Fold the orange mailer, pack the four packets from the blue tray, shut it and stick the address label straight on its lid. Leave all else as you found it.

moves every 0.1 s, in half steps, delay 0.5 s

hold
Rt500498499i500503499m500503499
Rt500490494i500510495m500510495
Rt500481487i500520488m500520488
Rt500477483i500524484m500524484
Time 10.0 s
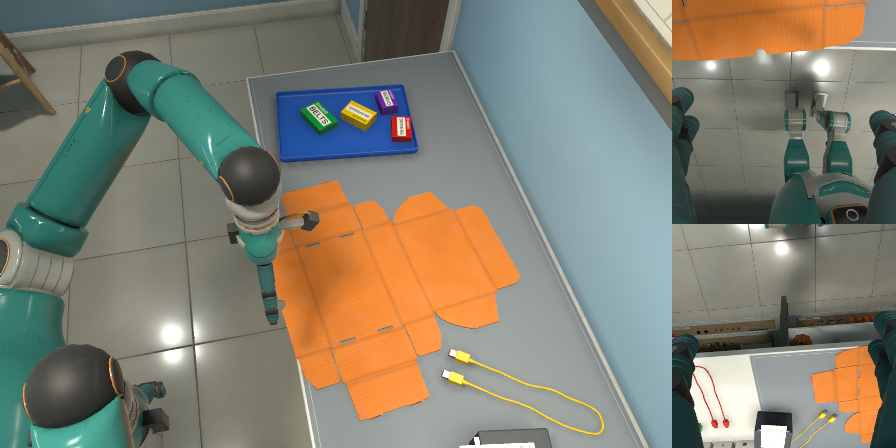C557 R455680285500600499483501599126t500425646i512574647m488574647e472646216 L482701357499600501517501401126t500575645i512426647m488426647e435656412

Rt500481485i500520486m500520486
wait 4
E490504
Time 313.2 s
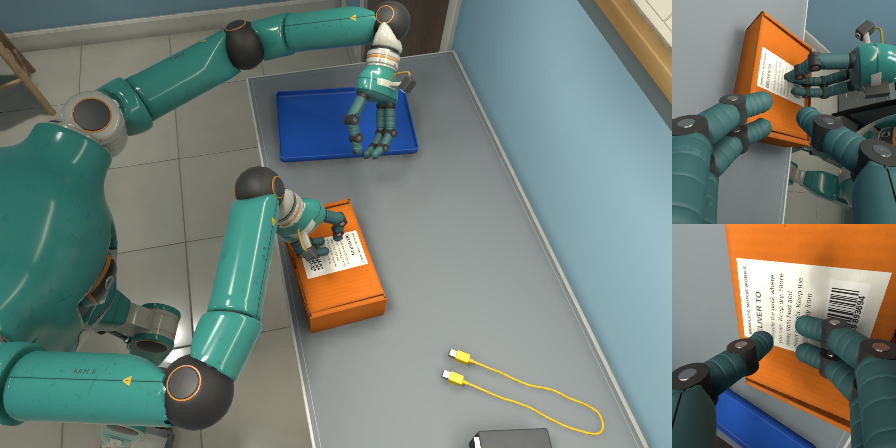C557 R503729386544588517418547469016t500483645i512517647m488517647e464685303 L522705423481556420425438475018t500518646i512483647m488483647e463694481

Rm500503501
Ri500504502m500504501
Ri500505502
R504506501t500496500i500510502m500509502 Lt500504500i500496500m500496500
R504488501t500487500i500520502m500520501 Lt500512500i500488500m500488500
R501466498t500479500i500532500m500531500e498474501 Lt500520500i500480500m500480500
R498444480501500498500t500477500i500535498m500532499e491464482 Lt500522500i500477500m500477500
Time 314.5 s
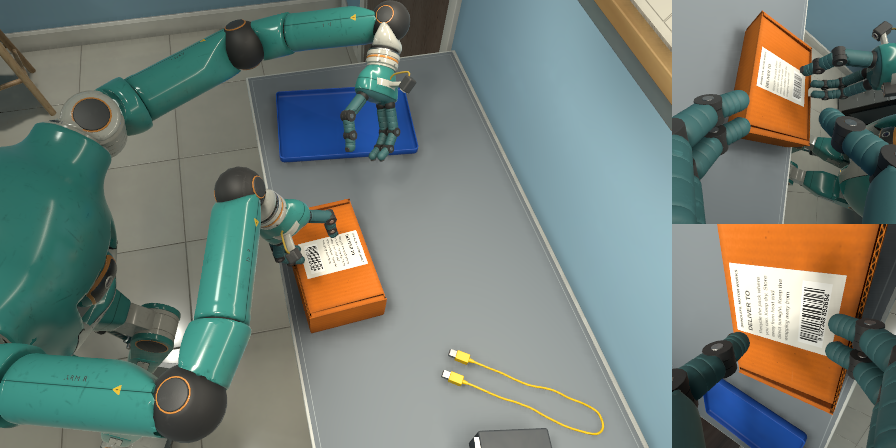C557 R500721381545588517418548469071t500459646i512548646m488546646e462680298 L522705423481556420426438475063t500541646i512461647m488460647e463694481

R509466416499496498500
R509464416499496498500e457490433
R506468423499496498500
R503480453
hold
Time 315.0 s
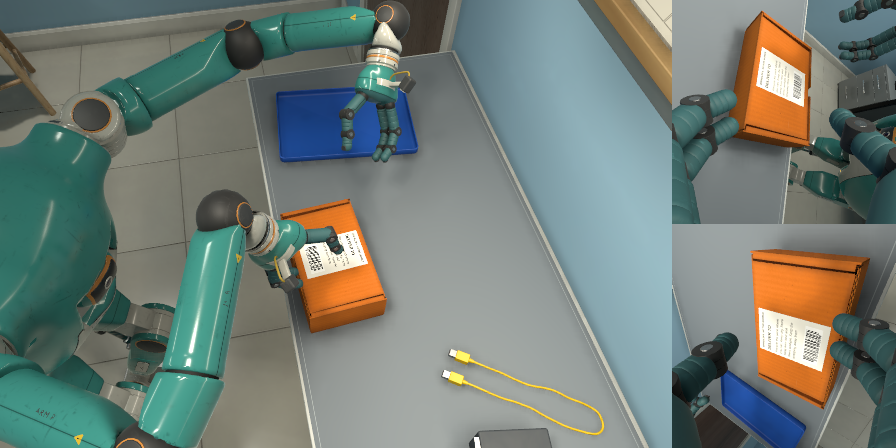C557 R501709360548585520421552468070t500456646i512543647m488543647e455677279 L522705423481556420426438475070t500544646i512457647m488457647e463694481

R502500499
hold
R500500500
hold
hold
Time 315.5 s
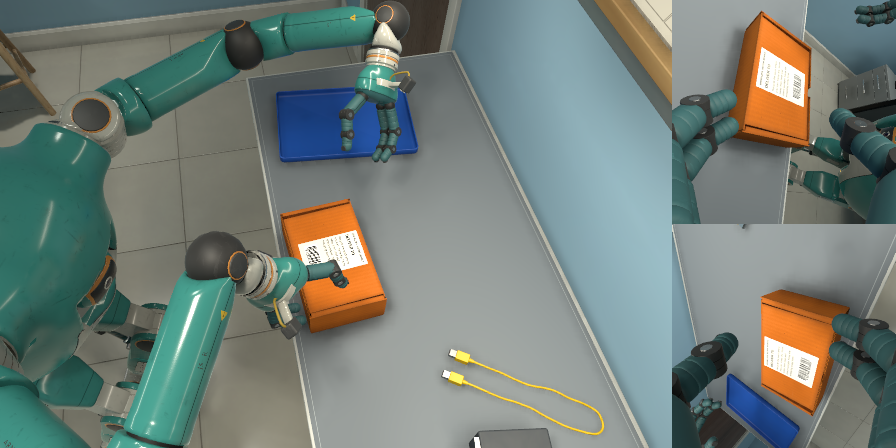C557 R502702345548585521422553465070t500456646i512543646m488543647e447676267 L522705423481556420425438475070t500544646i512457647m488457647e463694481

L499500498
hold
hold
hold
hold
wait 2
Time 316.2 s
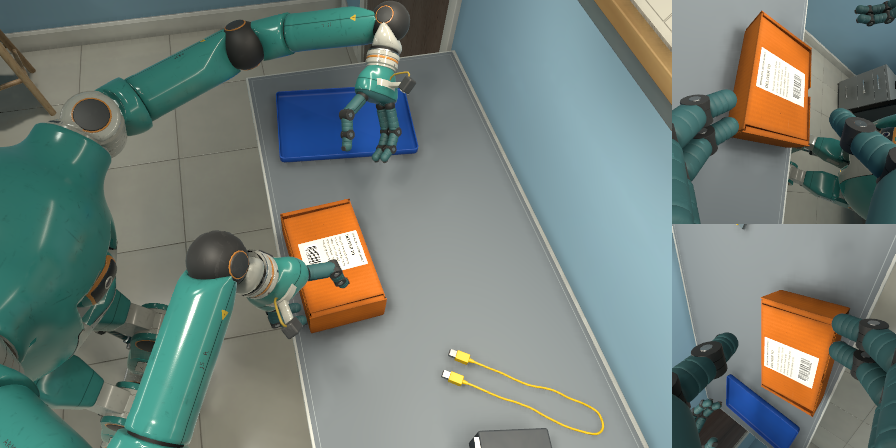C557 R502702345548585521422553465070t500456646i512543646m488543647e447676267 L522705423481556420425438475070t500544646i512457647m488457647e463694481

hold
hold
hold
hold
hold
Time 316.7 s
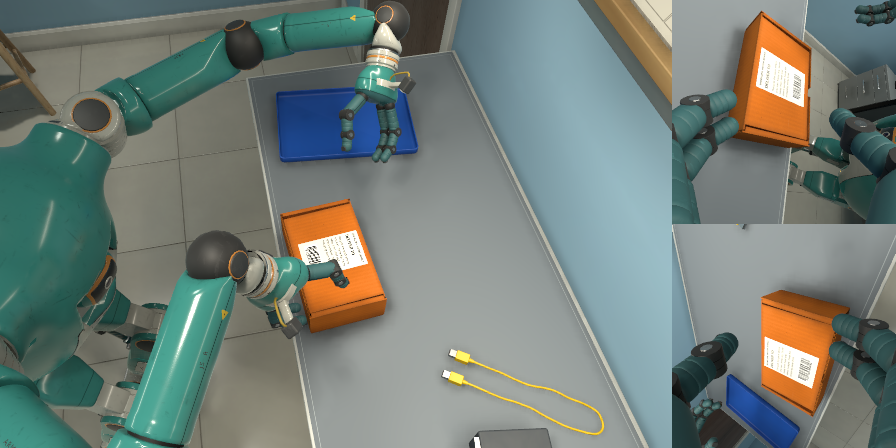C557 R502702345548585521422553465070t500456646i512543646m488543647e447676267 L522705423481556420425438475070t500544646i512457647m488457647e463694481

hold
hold
hold
hold
hold
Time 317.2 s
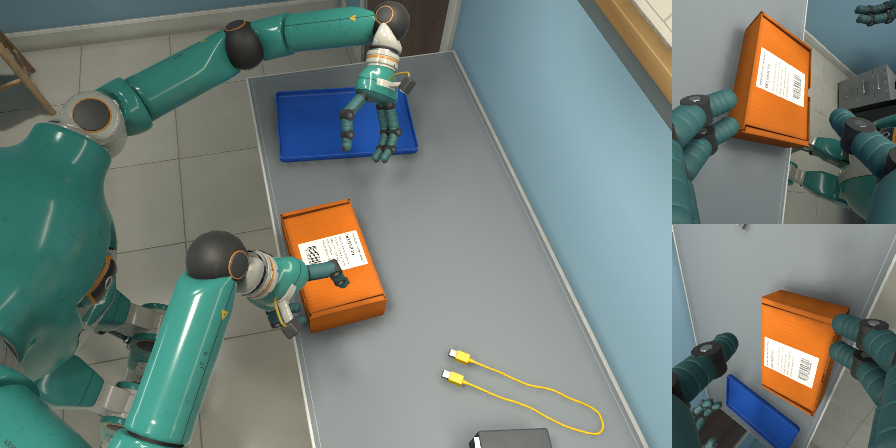C557 R502702345548585521422553465070t500456646i512543646m488543647e447676267 L522705423481556420426438475070t500544646i512457647m488457647e463694481

done
